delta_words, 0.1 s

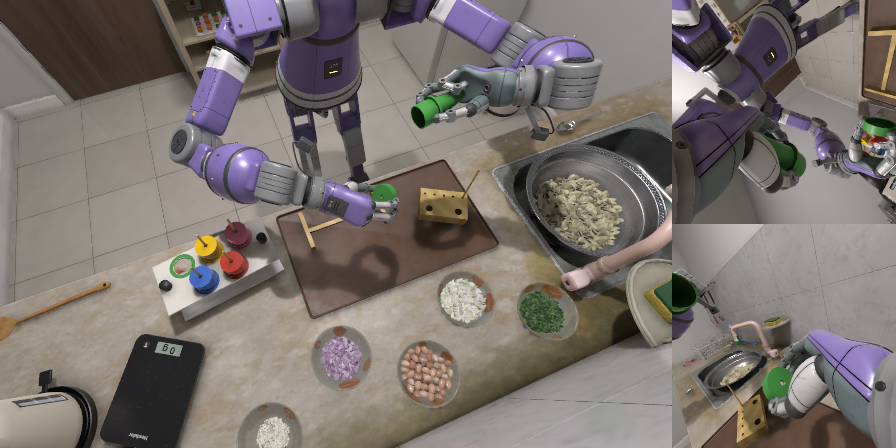R 85 616 361, 66 59 46, 65 -15 -74, 42, tips 15 18 124, 24 75 125, 6 75 125, -10 43 55. L 158 456 440, -89 2 -46, 43 -30 -85, 33, tips 16 -22 124, 24 -70 125, 7 -70 125, -10 -43 56. Base. Camera 855, -2 90 44, 100 2 0

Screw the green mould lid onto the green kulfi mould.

R left 13 up 49 away 4 tipaway 11 cw 3 tipright 8 close 14t503532491i498483496m500484495r500500500 L left 4 near 2 tipaway 8 tipleft 4 close 15t502471491i498517495m499515495r500501501 B500500500
